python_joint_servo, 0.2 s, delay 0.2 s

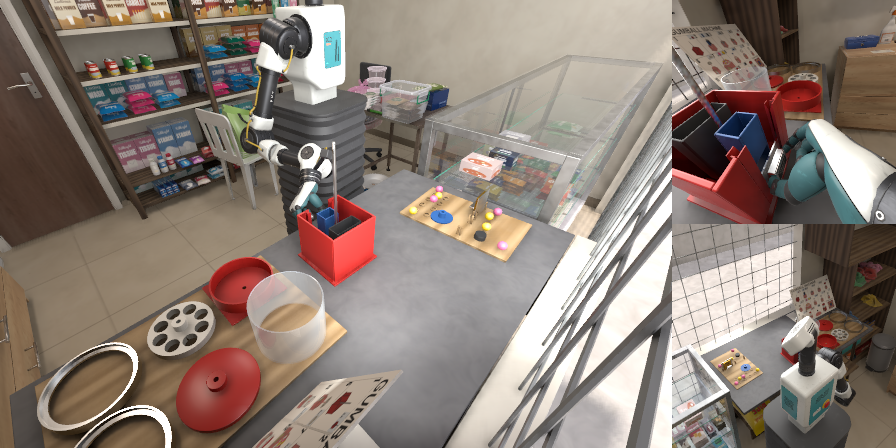R joints -15 20 108 -31 -67 129, 391 -437 51, 68 -9 -73, -13 -99 0, 25, tips 16 20 124, 14 76 125, 6 45 63, -10 43 56, -22 42 51. Torso joints 432. Base. Camera 889 -893 584, -54 58 -61, 74 67 -3
arm.servo_j([-0.270, 0.352, 1.883, -0.544, -1.177, 2.244])
arm.gripper.move(0.025)
arm.move_thumb(0.016, 0.020, 0.124)
arm.move_index(0.014, 0.076, 0.125)
arm.move_middle(0.006, 0.045, 0.063)
arm.move_ring(-0.010, 0.043, 0.056)
arm.move_little(-0.022, 0.042, 0.051)
torso.move(0.432)
base.move(0.000, 0.000, 0.000)

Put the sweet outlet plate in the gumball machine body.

arm.servo_j([-0.270, 0.348, 1.879, -0.548, -1.172, 2.245])
arm.gripper.move(0.010)
arm.move_thumb(0.021, 0.032, 0.122)
arm.move_index(0.016, 0.062, 0.123)
arm.move_ring(-0.011, 0.043, 0.056)
